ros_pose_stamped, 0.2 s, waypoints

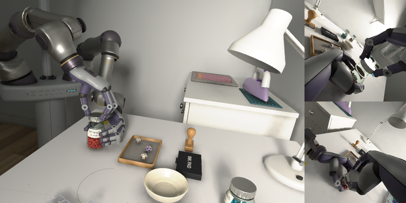R 718 -37 119, 0 0 -100, 64 77 0, 40, tips 17 25 136, 25 80 138, 6 83 137, -14 76 133. L 724 -40 54, 30 -94 -17, -95 -32 5, 50, tips 18 -17 137, 25 -82 138, 5 -83 138, -15 -85 134. Camera 1306 -309 374, -73 61 -31, 62 78 9
right_pose: {position: {x: 0.7176, y: -0.0374, z: 0.1190}, orientation: {x: -0.340, y: -0.941, z: 0.000, w: 0.002}}
right_gripper: {position: 0.0396}
right_thumb: {thumb_x: 0.0170, thumb_y: 0.0253, thumb_z: 0.1364}
right_index: {index_x: 0.0251, index_y: 0.0799, index_z: 0.1379}
right_middle: {middle_x: 0.0055, middle_y: 0.0829, middle_z: 0.1374}
right_ring: {ring_x: -0.0140, ring_y: 0.0761, ring_z: 0.1333}
left_pose: {position: {x: 0.7239, y: -0.0402, z: 0.0543}, orientation: {x: 0.631, y: -0.433, z: 0.510, w: 0.392}}
left_gripper: {position: 0.0495}
left_thumb: {thumb_x: 0.0176, thumb_y: -0.0165, thumb_z: 0.1371}
left_index: {index_x: 0.0252, index_y: -0.0816, index_z: 0.1380}
left_middle: {middle_x: 0.0055, middle_y: -0.0835, middle_z: 0.1380}
left_ring: {ring_x: -0.0148, ring_y: -0.0850, ring_z: 0.1342}

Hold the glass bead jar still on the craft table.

right_pose: {position: {x: 0.7177, y: -0.0375, z: 0.1191}, orientation: {x: -0.339, y: -0.941, z: 0.000, w: 0.002}}
right_gripper: {position: 0.0251}
right_thumb: {thumb_x: 0.0199, thumb_y: 0.0582, thumb_z: 0.1254}
right_index: {index_x: 0.0231, index_y: 0.0597, index_z: 0.1328}
right_middle: {middle_x: 0.0055, middle_y: 0.0692, middle_z: 0.1328}
right_ring: {ring_x: -0.0142, ring_y: 0.0760, ring_z: 0.1333}
left_pose: {position: {x: 0.7245, y: -0.0392, z: 0.0539}, orientation: {x: 0.630, y: -0.445, z: 0.511, w: 0.379}}
left_gripper: {position: 0.0332}
left_thumb: {thumb_x: 0.0186, thumb_y: -0.0515, thumb_z: 0.1281}
left_index: {index_x: 0.0241, index_y: -0.0654, index_z: 0.1342}
left_middle: {middle_x: 0.0055, middle_y: -0.0745, middle_z: 0.1350}
left_ring: {ring_x: -0.0148, ring_y: -0.0793, ring_z: 0.1332}
